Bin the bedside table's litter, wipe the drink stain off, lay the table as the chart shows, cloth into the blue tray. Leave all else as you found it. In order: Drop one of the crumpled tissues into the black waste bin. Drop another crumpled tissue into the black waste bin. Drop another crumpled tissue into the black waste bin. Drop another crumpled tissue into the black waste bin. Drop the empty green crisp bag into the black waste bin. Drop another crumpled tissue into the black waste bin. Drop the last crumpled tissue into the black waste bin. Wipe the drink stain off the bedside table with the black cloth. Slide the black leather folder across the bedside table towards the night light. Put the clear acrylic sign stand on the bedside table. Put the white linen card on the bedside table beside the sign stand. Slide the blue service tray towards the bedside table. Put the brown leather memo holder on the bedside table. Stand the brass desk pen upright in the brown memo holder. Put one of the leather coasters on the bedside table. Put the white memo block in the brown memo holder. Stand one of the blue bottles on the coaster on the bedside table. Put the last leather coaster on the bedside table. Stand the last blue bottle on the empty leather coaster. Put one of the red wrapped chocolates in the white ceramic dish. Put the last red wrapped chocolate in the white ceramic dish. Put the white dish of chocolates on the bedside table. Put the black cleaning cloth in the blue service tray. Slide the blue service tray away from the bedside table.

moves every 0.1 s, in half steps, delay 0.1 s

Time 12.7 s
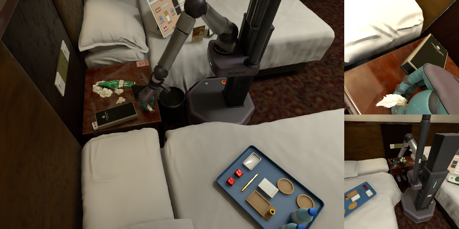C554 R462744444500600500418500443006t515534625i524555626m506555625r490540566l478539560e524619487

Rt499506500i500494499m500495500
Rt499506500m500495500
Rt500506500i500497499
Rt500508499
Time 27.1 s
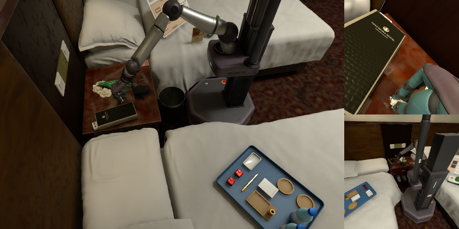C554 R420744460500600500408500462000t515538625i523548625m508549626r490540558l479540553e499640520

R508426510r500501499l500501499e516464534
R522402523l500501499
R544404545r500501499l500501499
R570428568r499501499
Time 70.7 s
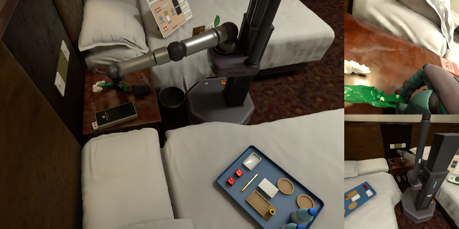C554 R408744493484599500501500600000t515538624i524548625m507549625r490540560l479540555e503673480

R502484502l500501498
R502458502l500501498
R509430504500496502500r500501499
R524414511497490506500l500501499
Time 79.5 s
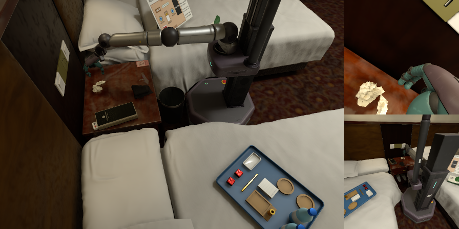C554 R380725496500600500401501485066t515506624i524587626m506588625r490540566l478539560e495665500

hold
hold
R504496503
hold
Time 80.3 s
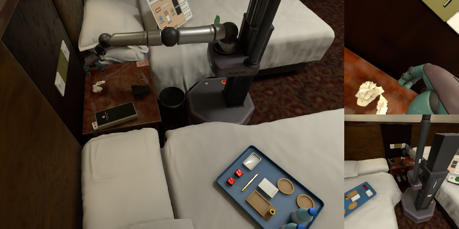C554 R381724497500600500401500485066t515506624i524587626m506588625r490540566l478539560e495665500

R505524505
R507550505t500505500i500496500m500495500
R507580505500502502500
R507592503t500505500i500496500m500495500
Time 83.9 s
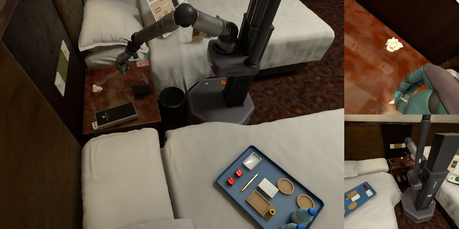C554 R424732511499600500402499481000t516545622i523555624m505554624r490543556l478542551e515628489

R642516546t501509497m500495498e538452513
R640524545500498498500e532468504
R638530543e521484496
R636536542t501509496i499494498m500494497e510496492
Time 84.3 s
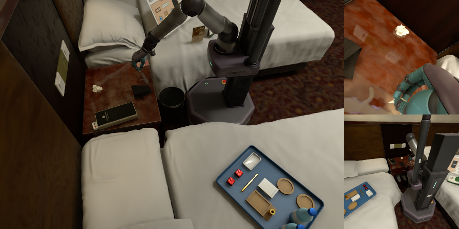C554 R448734518500600500402499479000t516545622i523555624m506555624r490543556l478542551e522618492

R634542542e498508487
R633550542e482526486
R627558541e466544487
R619568539500502500500e447566488
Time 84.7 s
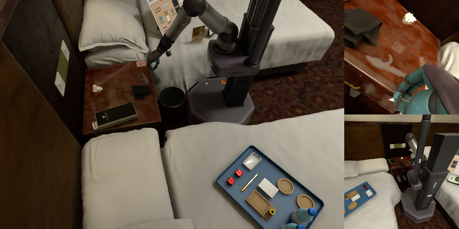C554 R470741524500600500402500479000t516545622i523554624m506554624r490543556l478542551e523619490

R607580535e432590491
R594592530e421612497
R581602526e418630503
R563610520e423642510
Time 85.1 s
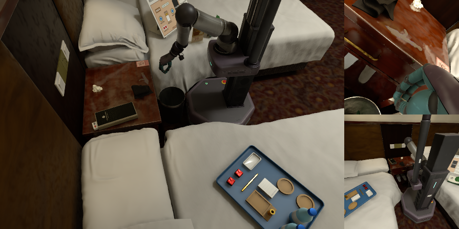C554 R488754530500600500402500480000t516545622i523554624m506554624r490543556l478542551e513632488

R548616515e435646512
R531620510e446638514
R519620506e460630517
R509620504e471622515
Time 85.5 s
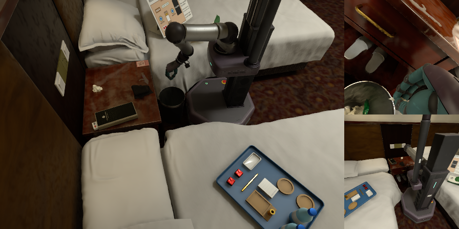C554 R497773533500600500402500480000t516545622i523554624m506554624r490543556l478542551e501655489

R506618501e481618515
R504618501
R502618500e495608515
R502608500e499596514
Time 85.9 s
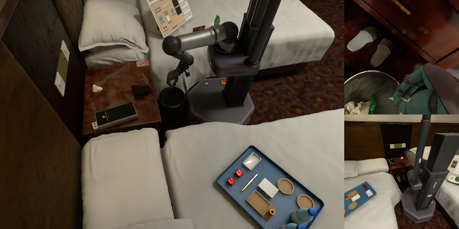C554 R498793533500600500402500480000t516545622i523554624m506554624r490543556l478542551e497675492

R500590500e504580511
R500562500t500507497i499497499m500496498l500500501e504556509
R500534500t499497500i500503500m500503499r500498504
Rt499485502i501511501m500510501r500497508l501499504
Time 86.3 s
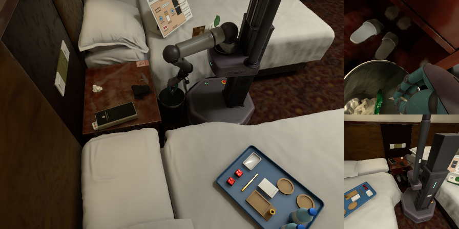C554 R498809533500600500402500480000t516545622i523554624m506554624r490543556l478542551e497689495

Rt499481502i501512501m500513501r500498506l501498505
Rt499484502
Rt500493501r500500502
Rr500500502l500500502
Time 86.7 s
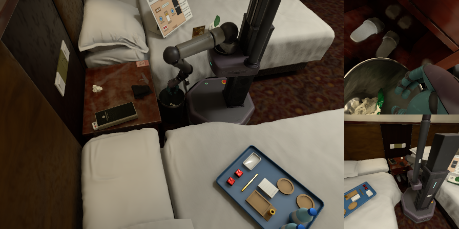C554 R498811533500600500402500480023t515528624i524566625m506566625r490540563l478540556e498691495

Rr500500502
Rr500500502l500500502
hold
hold
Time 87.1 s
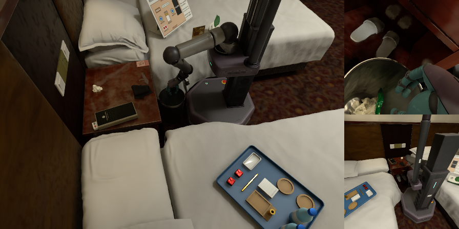C554 R499811533500600500402500480026t515526624i524567625m506568625r490540565l478540558e498691495

Rl501499501
hold
R500502500
hold
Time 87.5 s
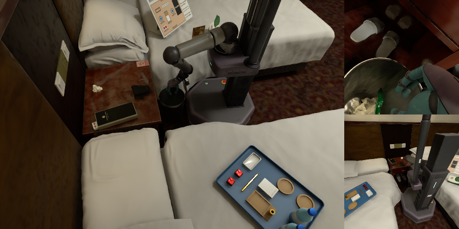C554 R498810533500600500402500480026t515526624i524567625m506568625r490540566l479539559e498691495

hold
hold
hold
R500470500
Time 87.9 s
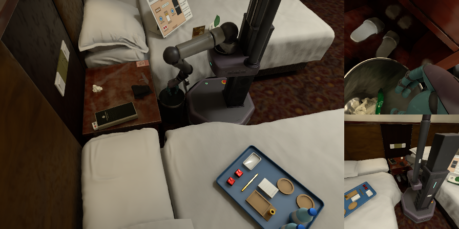C554 R498811533500600500402500480026t515526624i524567625m506568625r490540566l479539559e498691495

R500438500
R500400500e497414481
R500376500
R500362500
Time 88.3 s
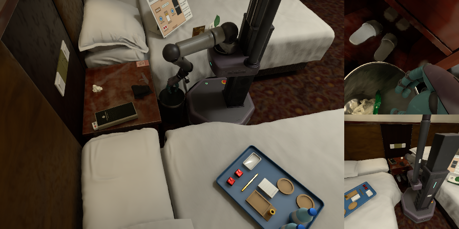C554 R498803533500600500402500480026t515526624i524567625m506568625r490540566l479539559e497684494

R500356500e516362483
R500354500e528356483
R496354497e542350484
R485356495e556340486
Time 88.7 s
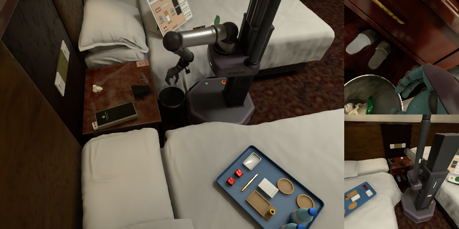C554 R498780533500600500402500480026t515526624i524567625m506568625r490540566l479539559e499663490

R473358491t500494500i500507500m500506500e576334488
R456364483t500482500i500519500m500518500e593334493
R443370477498498500500t500480500i500520500m500519500e606342498
R424382469498498502500
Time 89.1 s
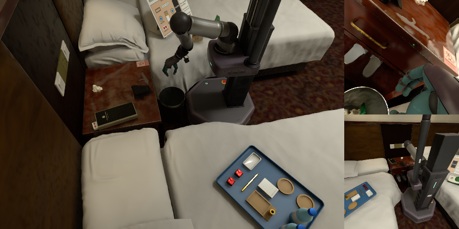C554 R494756531500600500402500480040t515520625i524575625m506575625r490540566l479539559e510636488

R411392465500496502500
R400406460
R390416459499496504500
R382430455e540462514
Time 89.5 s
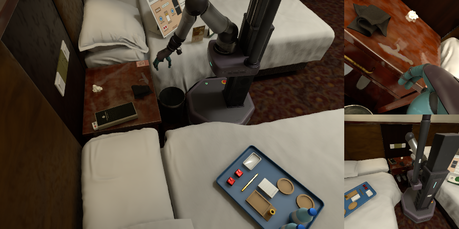C554 R481738526499600499402499478067t515506624i524588625m506588625r490540566l479539559e527615490

R377438452499496504500e519484508
R373448449499498504500e502498500
R371454449499498504500e488510498
R371460449499498504500e475522493
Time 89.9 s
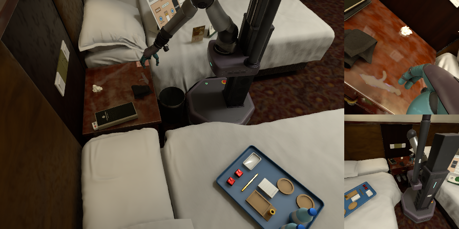C554 R460727518498600499403498476068t515505624i524588625m506588625r490540566l479539559e532610492

R369466448499498506500e466534485
R370472447499500506500
R367478448
R367486448499502504500
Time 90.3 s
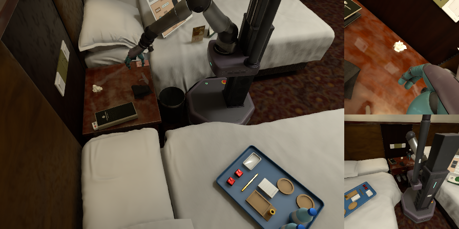C554 R438721509496600499403496475068t515505624i524588625m506588625r490540566l479539559e527615490

R367492448499502504500
R368500446499504506500
R366504446
R366508446497504506500
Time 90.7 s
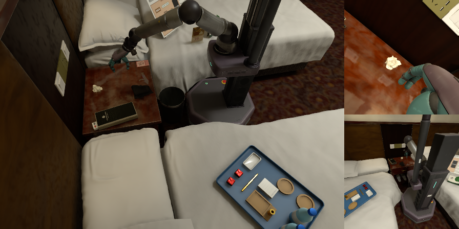C554 R416720500494600499403494476068t515505624i524588625m506588625r490540566l479539559e518627486

R365510448497504506500
R369512448497504506500
R377512452499506506500
R398512458
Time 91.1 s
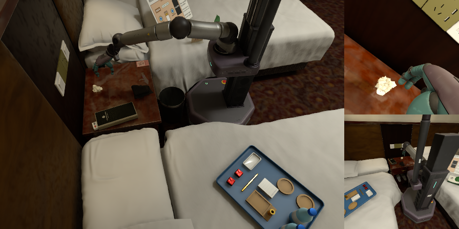C554 R393721491492600498403492478068t515505624i524588625m506588625r490540566l479539559e507646485

R423510467
R455506479
hold
hold
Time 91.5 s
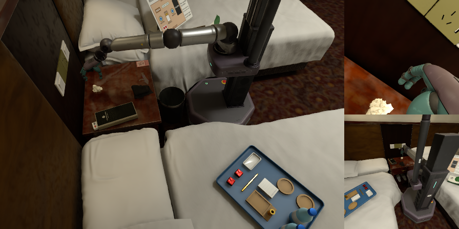C554 R379723485491600498402491480068t515505624i524588625m506588625r490540566l479539559e498664493

hold
hold
hold
R502498502
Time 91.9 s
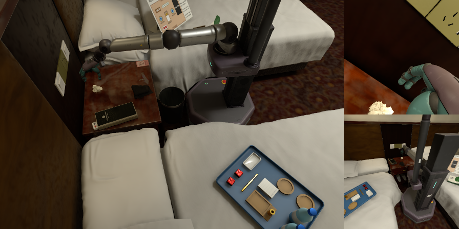C554 R378723484490599498402490480068t515505624i524588625m506588625r490540566l479539559e497665494

R504512503
R505536505
R505566507t500506500i500495500m500495500
R505588507
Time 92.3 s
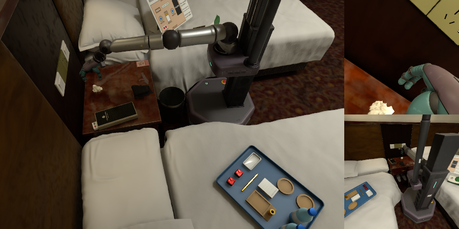C554 R378725484490599498402490480068t515505624i524588625m506588625r490540566l479539559e497666494

R505592505i500495500m500495500
R506578503i500499500m500499500
R504554503t500507500i500496500m500497500r500500498l500500499
R504530503498500502500t500502500i500498500m500499500r500500499l500501500
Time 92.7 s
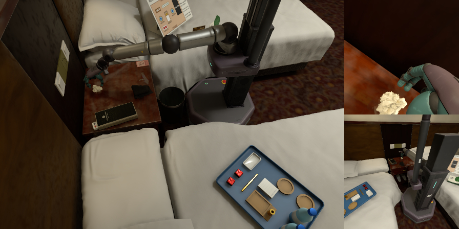C554 R378740485490599498402490480057t515511624i524583625m506583625r490540566l479539559e496673495

R502510502t500509500i500495500m500495500r500500498l500500499
Rt500498500i500500501m500499500r500500501l500500501
Rt500504500i500495500m500495500
Rt500504500i500495500m500496500
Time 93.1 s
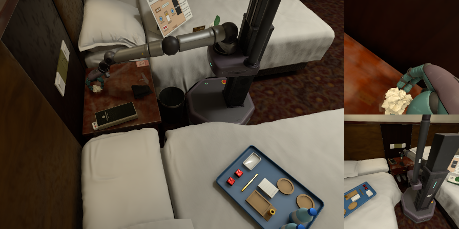C554 R378744485490599497403489480047t515517625i524579626m506579625r490540565l479539559e496675495

Rt500504500i500494500m500496501
Rt500504500i500494500m500496500
Rt500504500i500494500m500495500
Ri500494500m500495500
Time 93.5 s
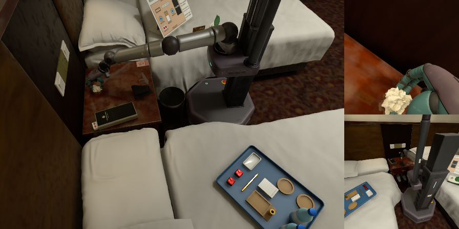C554 R378744485490599497403489480039t515520625i524573626m506575626r490540566l478539560e496675495

Rt499504500i500494500m500495500
Rt499504500i500494500m500495500
Rt500505500i500494500m500495500
Rt500505500i500494500m500495500
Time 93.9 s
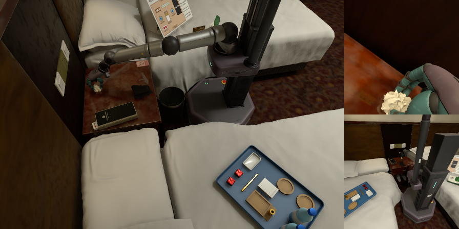C554 R378744485490599497403489480027t515525625i524565626m506568625r490540566l478539560e496675495

Rt500505500i500494500m500495500
Rt500505500i500493500m500495500
Rt500505500i500493500m500495500
Rt500505500i500493500m500495500
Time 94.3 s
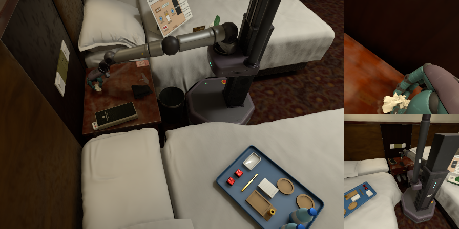C554 R378744485490599497403489480014t515531625i524558626m506562625r490540566l478539560e496675495

Rt500505500i500493499m500495500
Rt500506500i500493498m500495500
Rt500506500m500495500
Rt500506500m500495500
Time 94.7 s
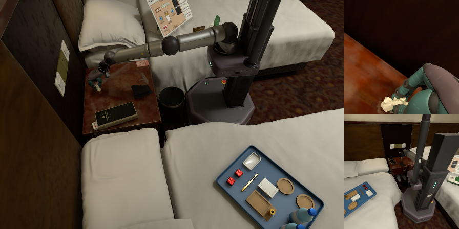C554 R378744485490599497403489480001t515537625i524549625m506556626r490540566l478539560e496675495

Rt500508499m500495499
Rt500508499m500494499
Ri499498500m500497500
Rt501510497i498496499m500496498r500500499l500500499
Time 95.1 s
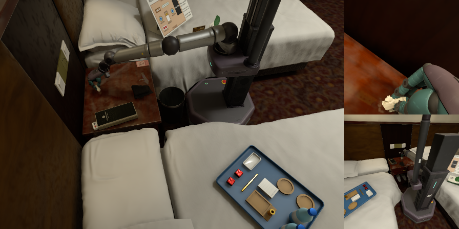C554 R378744485490599497403489480000t514540626i525549625m506551626r490540566l478539560e496675495

Rt502517493i497493497m500493495r500500497l501500497
Rt503523491i496490496m499490494
Rr500500497l501501497
Rr500500497l501500498
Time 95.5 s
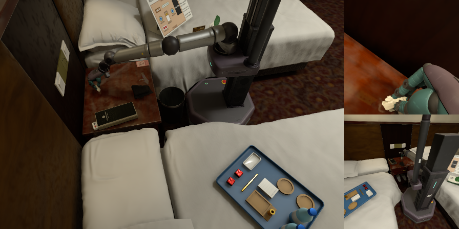C554 R378744485490599497403489480000t514541625i525549625m507551626r490540564l479539557e496675495

Rt503522492l500500498
Rr500500497l500500498
R502500502l500500498
Rr500501497l500501498
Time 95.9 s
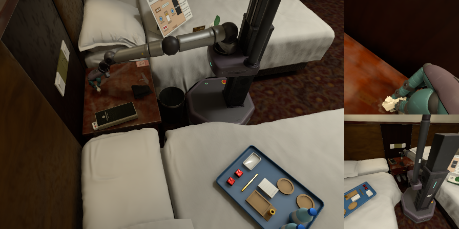C554 R378744485490599497403489480000t514541625i524549625m506551626r490540561l479540555e496675495

Rl500501498
Rr500501498l500501498
Rr500501498
Rl500501499
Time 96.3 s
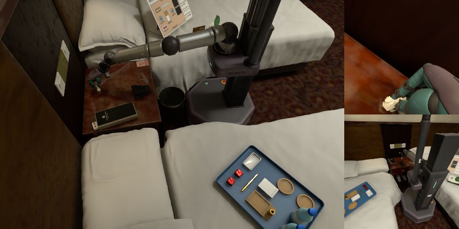C554 R378744485490599497403489480000t514541625i524549625m506551626r490541558l478541552e496675495

Rr500501499
Rr499502499
hold
hold
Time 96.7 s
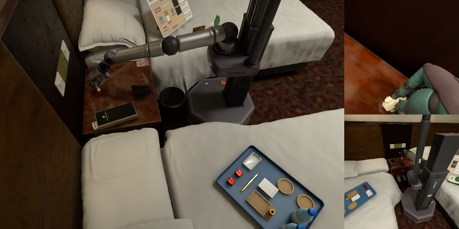C554 R378744485490599497403489480000t514541625i524549625m506551626r490542556l478542551e496675495

hold
hold
hold
R502500500
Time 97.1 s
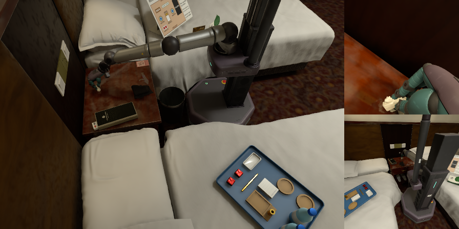C554 R378744485490599497403489480000t514541625i524549625m506551626r490543556l478542551e496675495

hold
hold
hold
hold
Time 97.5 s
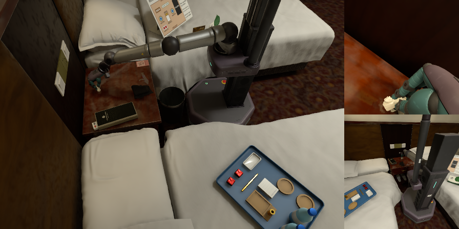C554 R378744485490599497403489480000t514541625i524549625m506551626r490543556l478542551e496675495

hold
hold
R504496503
hold
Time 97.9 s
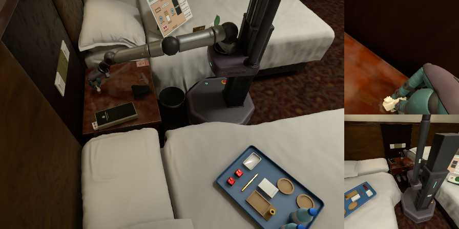C554 R378744485490599497403489480000t514541625i524549625m506551626r490543556l478542551e496675495

R504496503
hold
hold
R506470503
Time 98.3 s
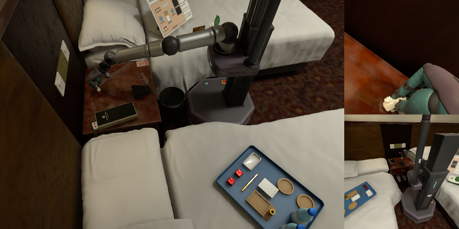C554 R378744485490599497403489480000t514541625i524549625m506551626r490543556l478542551e496675495

R513446507
R539436518500498500500
R570448528500498498500e538388452
R598464539501498496500e547370458
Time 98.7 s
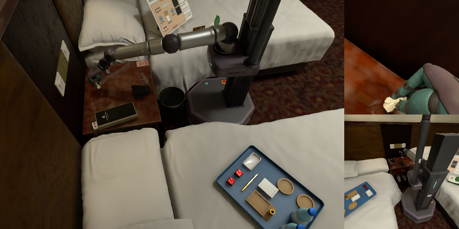C554 R380738486489599497403489480000t514541625i524549625m506551626r490543556l478542551e498668492

R620476545503496496500
R631484550503496496500
R637488553501494496500
R637490553501496494500
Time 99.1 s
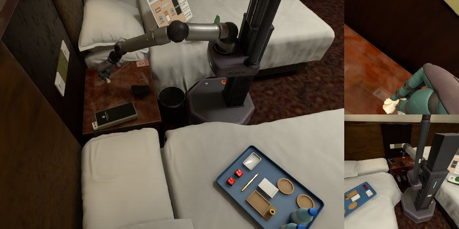C554 R395733492490600497403490479000t514541625i524549625m506551626r490543556l478542551e506646486

R636492555501496494500
R636496555
R636500557501498496500
R634506556501498496500e544440513
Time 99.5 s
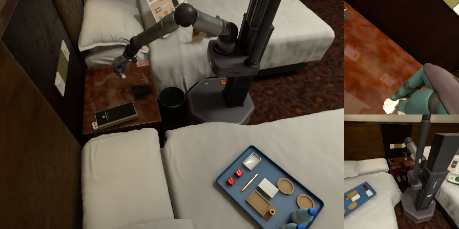C554 R417732500492600498403492476000t514541625i524549625m506551626r490543556l478542551e515628489

R634510556501498494500e540454504
R632516556
R632522556501500496500
R630528553501502496500
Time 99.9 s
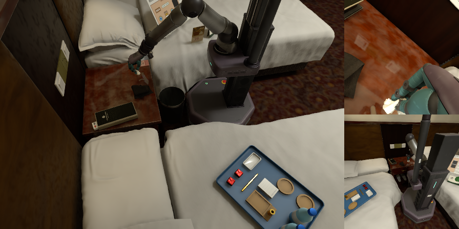C554 R442733510495600498403495475000t514541625i524549625m506551626r490543556l478542551e522619491

R628534553503502496500e510496490
R627540551501504496500e501508486
R627544551501504496500e487522485
R623552550501504496500e472536488
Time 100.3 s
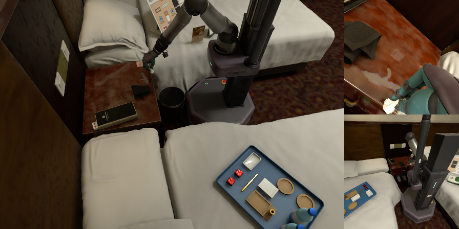C554 R463738519496600499403496476000t514541625i524549625m506551626r490543556l478542551e525617490

R617560549501504496500e455554489
R607574545
R596584539501502496500
R583594534501502496500
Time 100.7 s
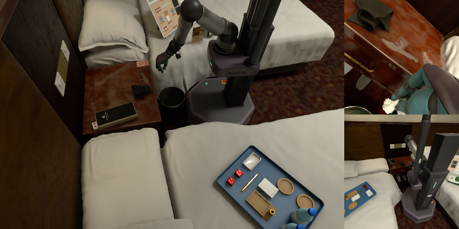C554 R483748527498600500402498479000t514541625i524549625m506551626r490543556l478542551e518625488

R570602530e420630505
R555610523500502498500e427642508
R540614516e440642507
R527616509
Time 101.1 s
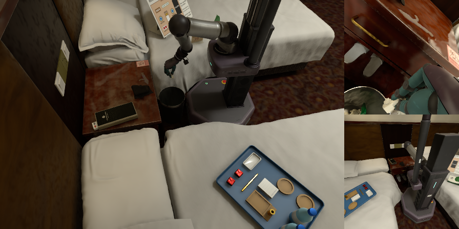C554 R495764532500600500402500479000t514541625i524549625m506551626r490543556l478542551e505645488

R515616505
R507616503
R504616503e483616515
R502616500
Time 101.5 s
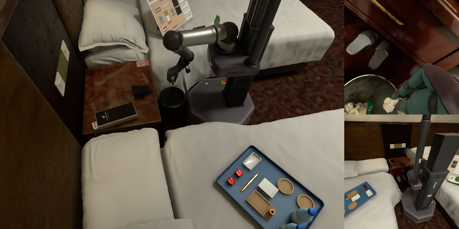C554 R499784533500600500402500480000t514541625i524549625m506551626r490543556l478542551e498667491

R502614500
R502602500
R502586500e504576511
R502560500t503517494i497493498m500493496r500500501l500500501
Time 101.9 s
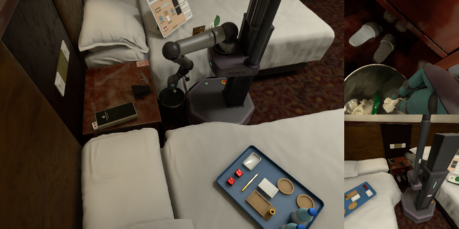C554 R499803533500600500402500480000t514541625i524549625m506551626r490543556l478542551e497684494

R500532500t502504497i500506501m501503498r500500503
Rt501490499i500514501m501513499r500498507l501498504
Rt501485499i500514500m500515500r500498508l501497507
Rt501484500i500515499m500513501l501498506
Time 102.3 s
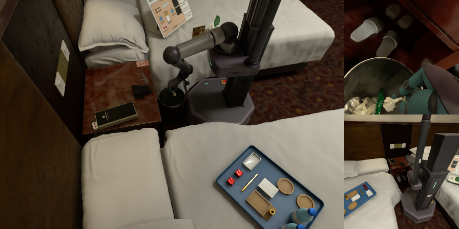C554 R499811533500600500402500480000t515541624i524554627m506555624r490542559l478541553e498691495

Rt500492500i500509499m500506500r500499503
Rr500500502l500500502
Ri500501500r500500501
hold
